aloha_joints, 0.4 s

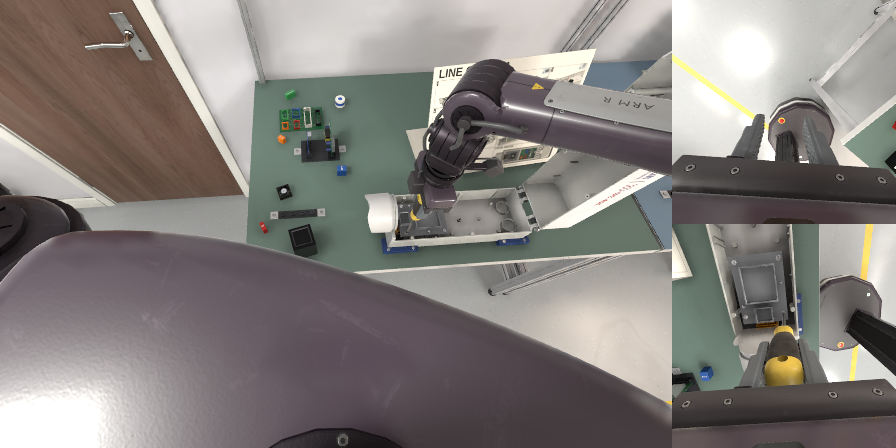R joints 91 20 -107 96 -73 -1 52, 443 -49 1045, -1 0 -100, -92 -40 1, 31. L joints 67 136 -101 121 -59 1 -47, 108 539 1054, 0 0 -100, 87 -50 0, 44. Torso joints 912. Base. Head 20 66. Camera 108 23 1600, 38 14 -91, 34 -94 0
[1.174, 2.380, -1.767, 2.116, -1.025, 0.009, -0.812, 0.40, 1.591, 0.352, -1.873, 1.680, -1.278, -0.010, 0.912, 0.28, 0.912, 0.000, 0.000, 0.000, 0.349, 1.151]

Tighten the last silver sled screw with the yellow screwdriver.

[1.183, 2.378, -1.770, 2.114, -1.031, 0.006, -0.813, 0.40, 1.598, 0.345, -1.896, 1.672, -1.256, -0.005, 1.738, 0.00, 0.912, 0.000, 0.000, 0.000, 0.348, 1.151]
